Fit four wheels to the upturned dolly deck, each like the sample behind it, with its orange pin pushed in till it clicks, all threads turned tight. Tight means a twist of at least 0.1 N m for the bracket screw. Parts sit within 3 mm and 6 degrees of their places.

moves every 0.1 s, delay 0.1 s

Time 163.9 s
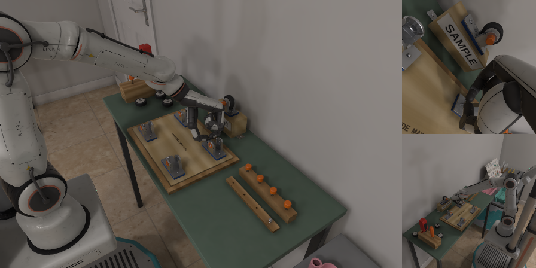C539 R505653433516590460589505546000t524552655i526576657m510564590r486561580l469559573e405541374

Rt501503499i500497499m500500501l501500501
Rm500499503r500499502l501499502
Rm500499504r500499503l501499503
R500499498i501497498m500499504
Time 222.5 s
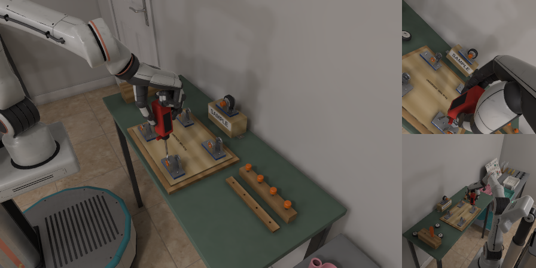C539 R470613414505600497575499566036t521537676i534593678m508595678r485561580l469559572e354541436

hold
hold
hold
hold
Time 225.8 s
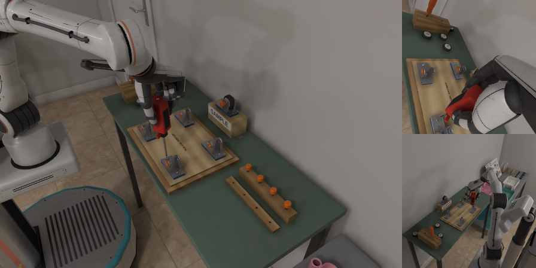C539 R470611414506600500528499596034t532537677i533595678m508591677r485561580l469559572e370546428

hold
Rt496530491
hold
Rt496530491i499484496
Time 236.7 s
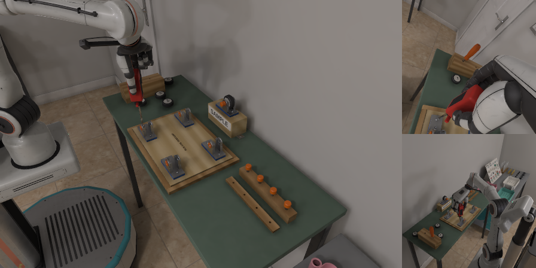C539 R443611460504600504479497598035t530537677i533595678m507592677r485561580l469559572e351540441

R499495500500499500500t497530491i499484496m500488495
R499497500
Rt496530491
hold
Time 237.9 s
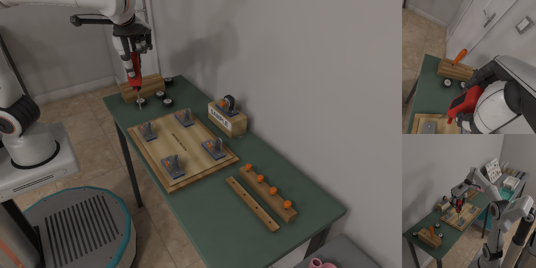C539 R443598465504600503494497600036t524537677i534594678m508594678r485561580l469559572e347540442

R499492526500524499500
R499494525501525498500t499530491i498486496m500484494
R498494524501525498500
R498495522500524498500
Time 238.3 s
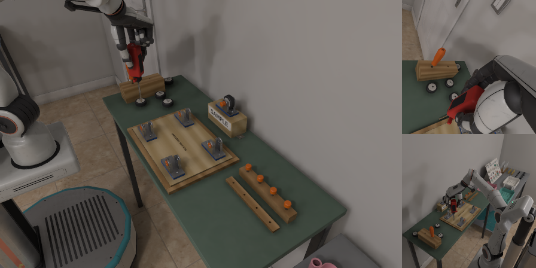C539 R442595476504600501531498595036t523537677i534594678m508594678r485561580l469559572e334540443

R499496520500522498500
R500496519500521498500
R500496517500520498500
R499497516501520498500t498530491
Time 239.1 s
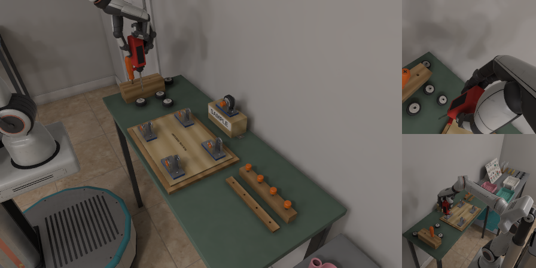C539 R441593491504600498581498559036t522537677i534593678m508595678r485561580l469559572e319542436

R500497514499518499500
R500497515499518499500
R500497516500519499500
R500498517500521499500
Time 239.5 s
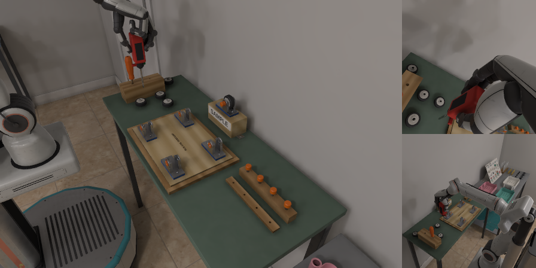C539 R441592498504600496594498535036t521537677i534593678m508595678r485561580l469559572e321542432

R500498519500524500500
R501497522500526500500
R501498523499527500500
R501499524499527500500
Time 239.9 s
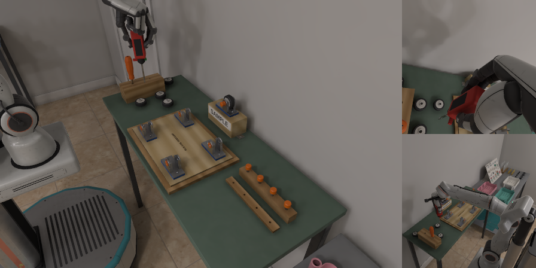C539 R441591507503600496600497497036t521537677i534593678m508595678r485561580l469559572e330540434

R500499524499527500500
R500499524499528501500
R500500525500528501500
R500502526500527501500
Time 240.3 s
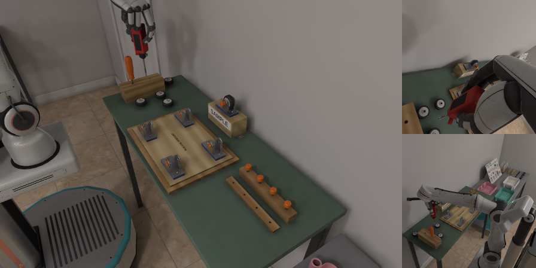C539 R441591518502600494590496456036t521537677i534593678m508595678r485561580l469559572e344540447

R500502526499527501500
R501503527499526502500
R500504527500525502500
R500507524500522501500
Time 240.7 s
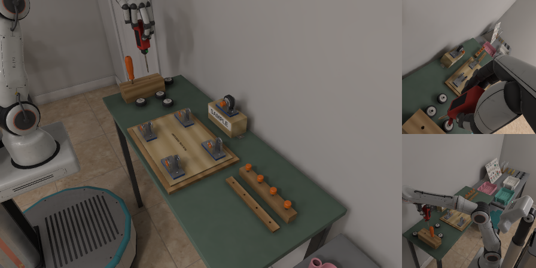C539 R441592530500600494565495424036t521537677i534593678m508595678r485561580l469559572e357545468

R500510520500517501500
R500514512500511502500
R500515504501505502500
R499509499
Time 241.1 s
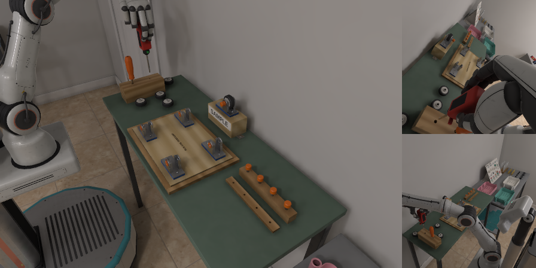C539 R440597538498600494546495411036t521537677i534593678m508595678r485561580l469559572e366553483

R499502498
hold
hold
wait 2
R500498497
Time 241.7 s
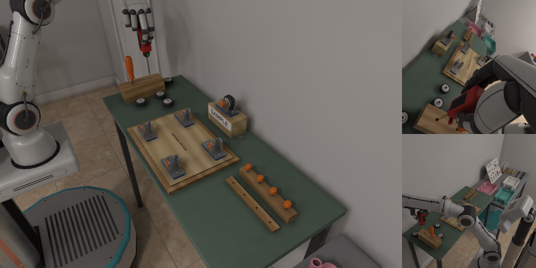C539 R440599538497600495546496411036t521537677i534593678m508595678r485561580l469559572e367554483

hold
hold
hold
R499503498
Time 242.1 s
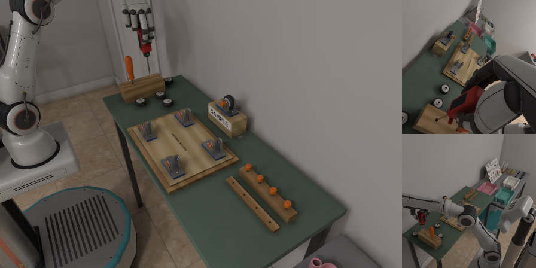C539 R440599538497600495546497411036t521537677i534593678m508595678r485561580l469559572e367553483

R499506498499500500500
R499507498
R500506498
R500505498
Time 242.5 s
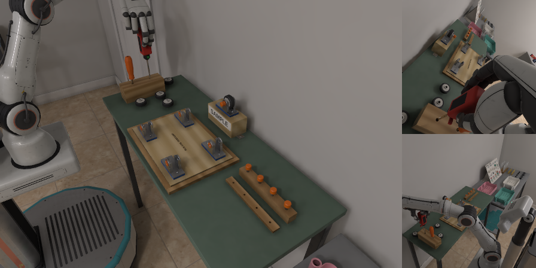C539 R440602537497600494546496411036t521537677i534593678m508595678r485561580l469559572e366553483

R500504498
R499505498
R499505498
hold
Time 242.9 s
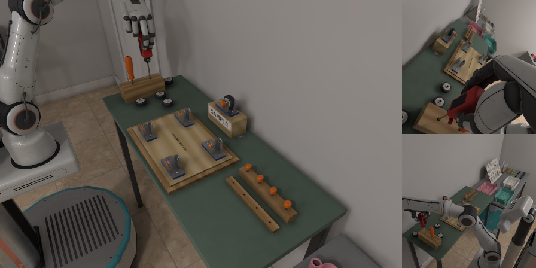C539 R440605537497600494546496411036t521537677i534593678m508595678r485561580l469559572e366553482

R500499499
hold
hold
R499503498
R499508498
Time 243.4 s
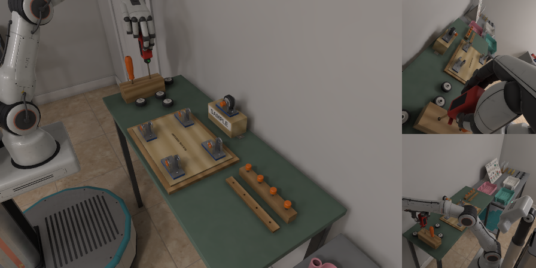C539 R440606537497600494546496411036t521537677i534593678m508595678r485561580l469559572e366553482

R500512498
R500515499
R499516498
R499515498
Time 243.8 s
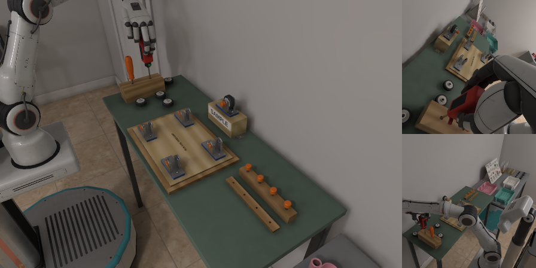C539 R440613537497600494546496411036t521537677i534593678m508595678r485561580l469559572e366553482

R499511498
R500508498t501530491
R500505499
R500503498
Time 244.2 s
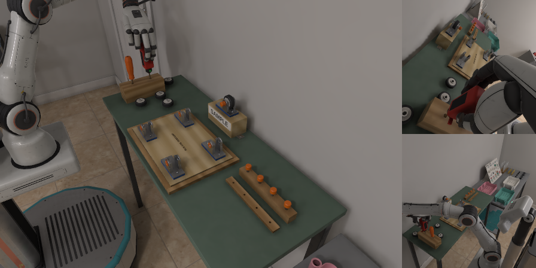C539 R440618537497600494546496411036t521537677i534593678m508595678r485561580l469559572e366552482

R499502498
hold
R500499499
hold
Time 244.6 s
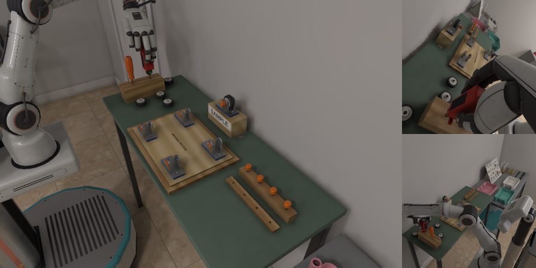C539 R440619537497600494546496411036t521537677i534593678m508595678r485561580l469559572e366552482

hold
R499499498
R499500498t501523494i499490497m500487495
Rt500508498i500497499m500496498
R499499498t500499500i500501500m500501500
R500498499t500499500i500501500
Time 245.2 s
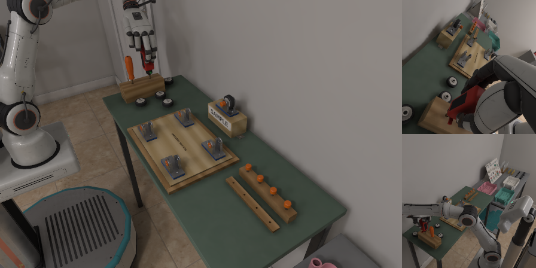C539 R440619537497600494546496411037t522536677i534594678m509595678r485561580l469559572e366552482

R500498499t500499500i500502500m500502500
R499498499t500499500i500502500m500502500
R499496498t500495500i500506500m500506500r500499502l500499502
R500492498t500490500i500511500m500510500r500500505
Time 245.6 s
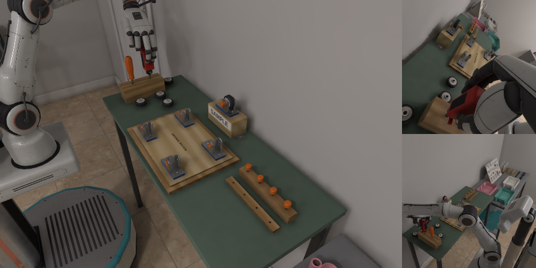C539 R440619537497600494546496411042t522534677i534596678m509598678r485561580l469559572e366553482

R500488498t500487500i500515500m500513500r500498505l501497507
R499483499t500491500r500497509l501499504
R499478499t500496500i500505500r500498507l502497505
R500473499m500501499r500499507l502498504
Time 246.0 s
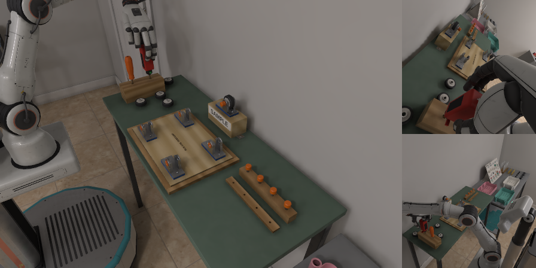C539 R440614537497600494546496411068t521521677i534611678m509611679r485558587l469556578e366552482

R500470499r500500503l501498504
R500474499r500500502
R500480499r500500501l500501502
R500490499
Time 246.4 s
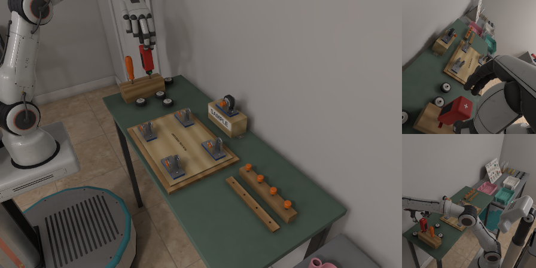C539 R440602537497600494546496411070t521520677i534612678m509612678r486557593l470554583e366553483

R499497498
hold
hold
R500499499
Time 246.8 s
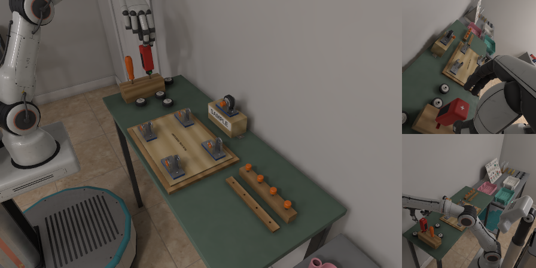C539 R440600537497600494546496411070t521520677i534612678m509612678r486557594l470555584e366553483

Rt500496501i499506501m500494498
Rt500486502i495516502m498475484
Rt500475501i491528500m499458459
Rt500472498i491524498m500460441
